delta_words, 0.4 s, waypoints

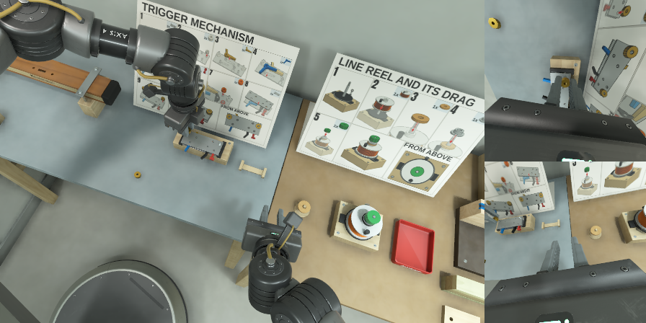R 133 697 187, 17 65 74, 97 0 -23, 24. L -78 764 433, 0 100 0, 48 0 88, 16. Base. Camera 843, 8 91 41, 100 -9 0

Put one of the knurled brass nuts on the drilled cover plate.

R right 0 L left 1 down 4 away 1 tipaway 0 close 15 B500500500
